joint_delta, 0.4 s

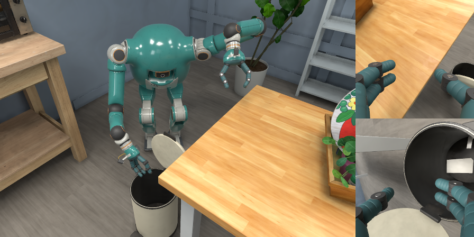R joints 62 17 7 92 -143 74 -35, 674 -122 446, 50 51 -70, -49 -50 -71, 63, tips 0 -41 145, 12 39 146, -12 39 146. L joints 20 124 50 110 -90 68 -51, 616 288 885, 72 -3 -69, -17 -98 -14, 59, tips 0 39 145, 12 -37 147, -12 -37 147. Torso joints 137. Camera 1533 -65 1468, -77 9 -63, 11 99 1

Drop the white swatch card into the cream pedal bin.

R479534548649535628554503t500499500i500502500m500502500 Lt500500500i500500500
